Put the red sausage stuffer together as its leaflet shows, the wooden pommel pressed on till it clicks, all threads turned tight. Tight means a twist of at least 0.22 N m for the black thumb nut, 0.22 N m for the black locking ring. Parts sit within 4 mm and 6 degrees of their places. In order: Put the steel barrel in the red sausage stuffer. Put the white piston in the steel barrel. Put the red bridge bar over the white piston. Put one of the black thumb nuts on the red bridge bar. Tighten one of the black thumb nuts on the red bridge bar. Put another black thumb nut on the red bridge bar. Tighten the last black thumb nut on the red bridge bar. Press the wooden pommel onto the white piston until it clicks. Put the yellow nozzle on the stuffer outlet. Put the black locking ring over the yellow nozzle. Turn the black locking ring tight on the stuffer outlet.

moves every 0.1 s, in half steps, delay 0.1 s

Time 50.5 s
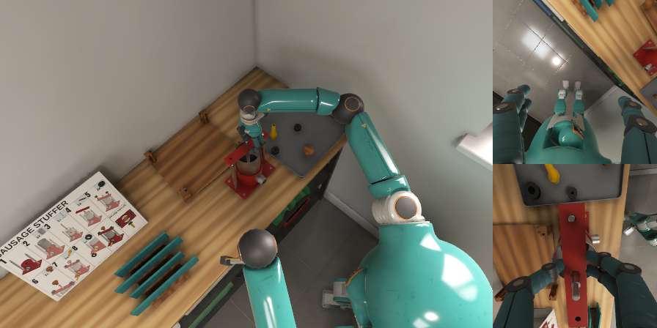C562 R492757407498600496572499430028t500477645i512522646m488522645e568705403 L500712286500600500506500600126t500575645i512426647m488426647e522684223

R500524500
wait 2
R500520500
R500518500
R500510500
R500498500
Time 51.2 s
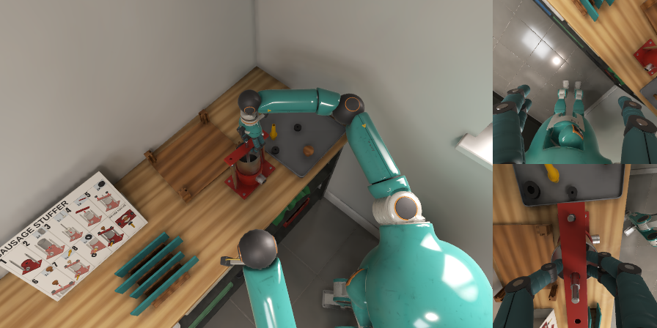C562 R492758407498600496572499430028t500477645i512522646m488521645e568705404 L500712286500600500506500600126t500575645i512426647m488426647e522684223

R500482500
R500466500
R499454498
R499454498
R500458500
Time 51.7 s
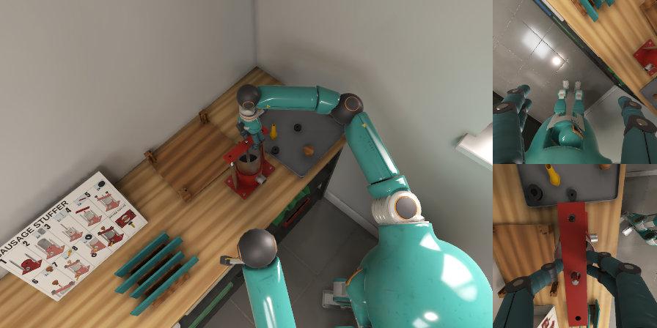C562 R492751407498600496572499430028t500477645i512522646m488522646e567704403 L500711286500600500506500600126t500575645i512426647m488426647e522684223

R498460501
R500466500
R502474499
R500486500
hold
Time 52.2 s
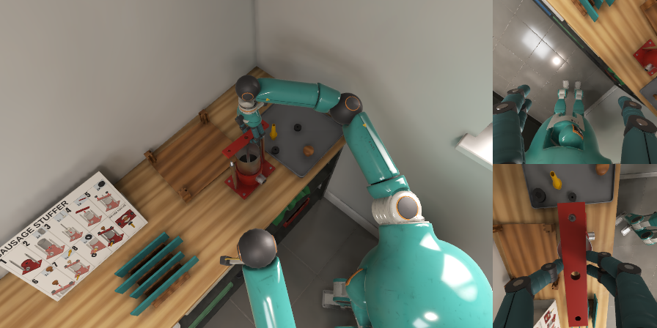C562 R492742407498600496572499430028t500477645i512522646m488522646e566701401 L499712286500600500506500600126t500575645i512426647m488426647e522684223

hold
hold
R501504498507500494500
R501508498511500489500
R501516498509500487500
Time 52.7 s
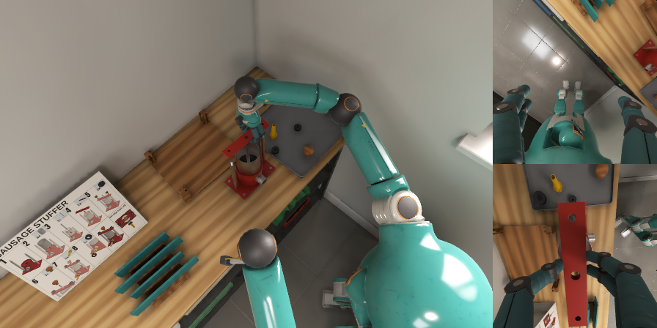C562 R492742407501600500572499430028t500477645i512522646m488522646e565701401 L499712286500600500506500600126t500575645i512426647m488426647e522684223

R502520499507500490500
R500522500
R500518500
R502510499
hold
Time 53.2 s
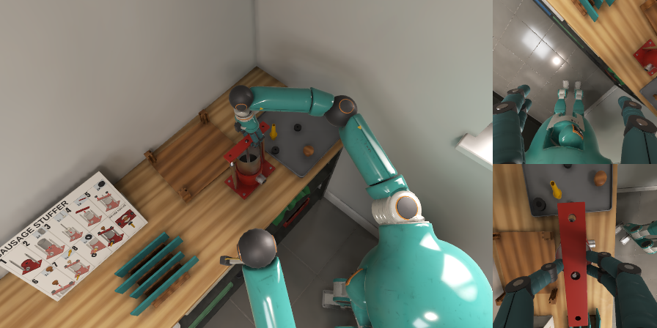C562 R492748407507600504572498430028t500477645i512522646m488522646e562702400 L499712286500600500506500600126t500575645i512426647m488426647e522684223

hold
hold
R500508500
R500518500
R500526500
R500530500e505502503
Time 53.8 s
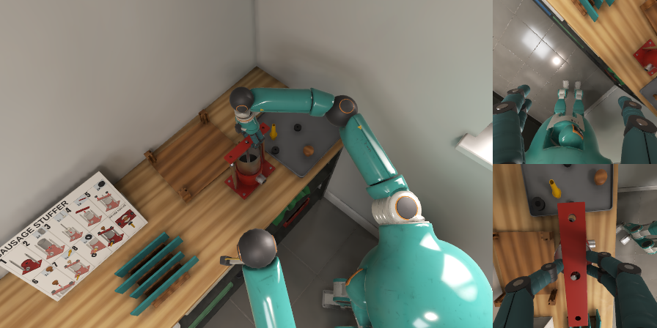C562 R493750406507600504572498430028t500477645i512522646m488522646e562703400 L499712286500600500506500600126t500575645i512426647m488426647e522684223

R500536500i500478491
R501542502
R499534502
R501526502
R502524501
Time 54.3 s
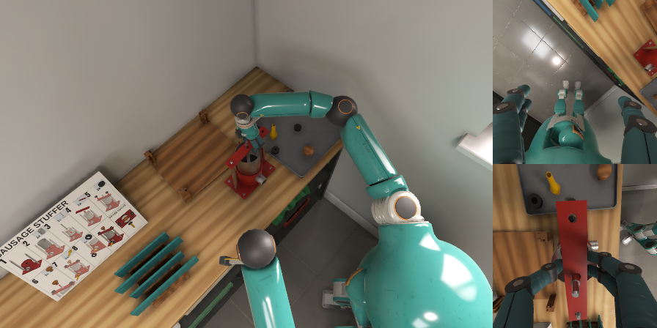C562 R492758406507600504572498430028t500477645i512522646m488522646e563704401 L499712286500600500506500600126t500575645i512426647m488426647e522684223

R502516499
R502510499
hold
hold
Rt500513496i500489497m500489497
Rt500501500i500499500m500499500
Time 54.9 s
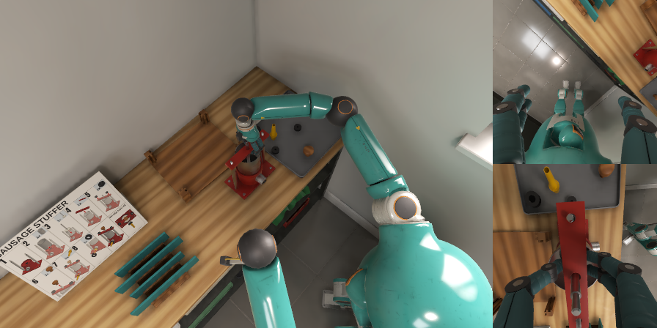C562 R492761406507600504572498431028t500477645i512522646m488522646e563705402 L499712286500600500506500600126t500575645i512426647m488426647e522684223

Rt500499500i500501500m500501500
R501502502t500498500i500503500m500503500
Rt500498499i500504500m500504500
Rt500498500i500504500
Rt500498500
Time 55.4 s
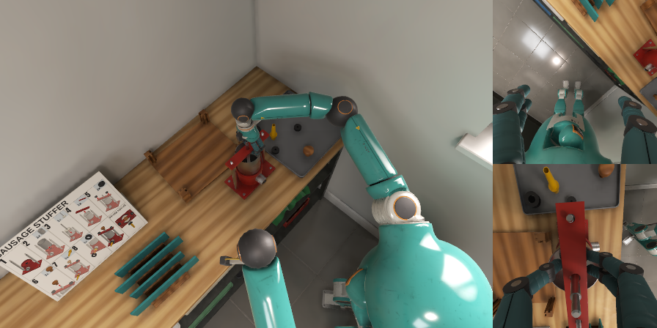C562 R493762407507600504572497430034t500473645i512524646m488525646e563705402 L499712286500600500506500600126t500575645i512426647m488426647e522684223

Rt500498500i500503500m500502500
Rt500496500i500504500m500504500
hold
hold
hold
